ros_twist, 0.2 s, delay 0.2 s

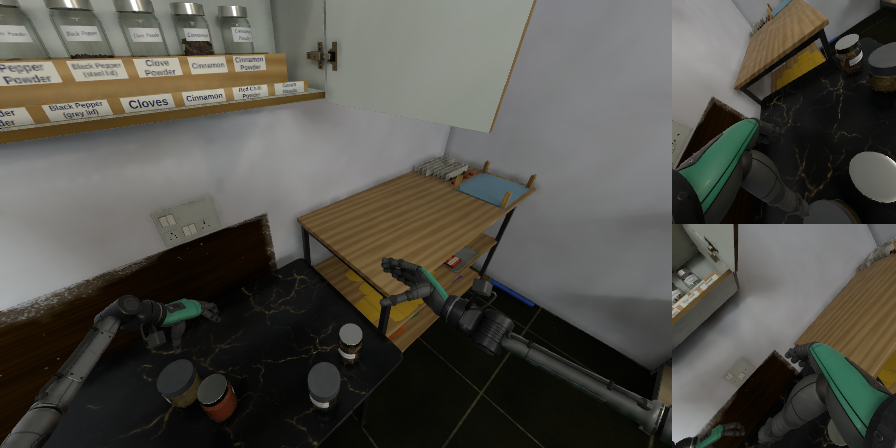R 494 -115 1079, 18 97 -16, 98 -18 1, 96, tips 15 -14 122, 21 108 123, 4 108 125, -13 109 121, -28 106 101. L 493 383 870, 0 0 -100, -82 58 0, 96, tips 16 12 123, 21 -104 125, 4 -106 125, -12 -107 122, -28 -105 102. Base. Head 0 35. Camera 86 0 1530, 81 0 -58, 0 -100 0

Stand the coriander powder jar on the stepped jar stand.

right_twist: {linear: {x: 0.000, y: 0.000, z: 0.000}, angular: {x: 0.00, y: 0.00, z: 0.00}}
right_gripper: {position: 0.096}
right_thumb: {thumb_x: 0.000, thumb_y: 0.000, thumb_z: 0.000}
right_index: {index_x: 0.000, index_y: 0.000, index_z: 0.000}
right_middle: {middle_x: 0.000, middle_y: 0.000, middle_z: 0.000}
right_ring: {ring_x: 0.000, ring_y: 0.000, ring_z: 0.000}
right_little: {little_x: 0.000, little_y: 0.000, little_z: 0.000}
left_twist: {linear: {x: 0.000, y: 0.000, z: 0.000}, angular: {x: 0.00, y: 0.00, z: 0.00}}
left_gripper: {position: 0.096}
left_thumb: {thumb_x: 0.000, thumb_y: 0.000, thumb_z: 0.000}
left_index: {index_x: 0.000, index_y: 0.000, index_z: 0.000}
left_middle: {middle_x: 0.000, middle_y: 0.000, middle_z: 0.000}
left_ring: {ring_x: 0.000, ring_y: 0.000, ring_z: 0.000}
left_little: {little_x: 0.000, little_y: 0.000, little_z: 0.000}
cmd_vel: {linear: {x: -0.107, y: 0.130}, angular: {z: -0.01}}
head: {pan: 0.00, tilt: 0.00}
